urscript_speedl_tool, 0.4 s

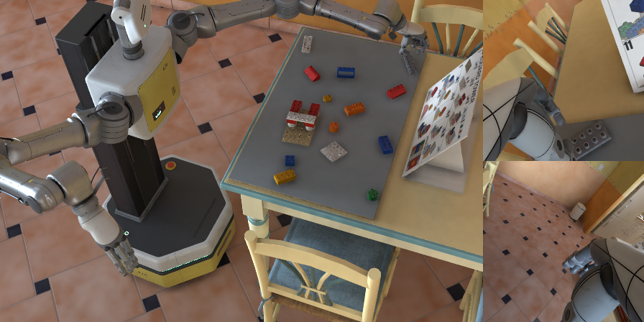R -406 1323 793, 0 100 0, 64 0 -77, 104, tips 9 -10 133, 25 112 135, 7 113 135, -11 113 131. L 519 1542 1710, 4 100 0, -100 4 -8, 11, tips 17 -32 122, 18 -70 124, 7 -47 80, -11 -43 71. Base. Camera 1608, -6 78 63, 100 7 0

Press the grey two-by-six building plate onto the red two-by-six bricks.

speedl(in_tool([0.000, 0.000, 0.000, 0.00, 0.00, 0.00]), a=5) # right
rq_move(0) # right
set_thumb([0.000, 0.000, 0.000]) # right
set_index([0.000, 0.000, 0.000]) # right
set_middle([0.000, 0.000, 0.000]) # right
set_ring([0.000, 0.000, 0.000]) # right
speedl(in_tool([0.002, 0.005, 0.077, 0.00, 0.00, 0.00]), a=5) # left
rq_move(229) # left
set_thumb([0.000, 0.000, 0.000]) # left
set_index([0.000, 0.000, 0.000]) # left
set_middle([0.000, 0.000, 0.000]) # left
set_ring([0.000, 0.000, 0.000]) # left
set_base([0.000, 0.000, 0.000])
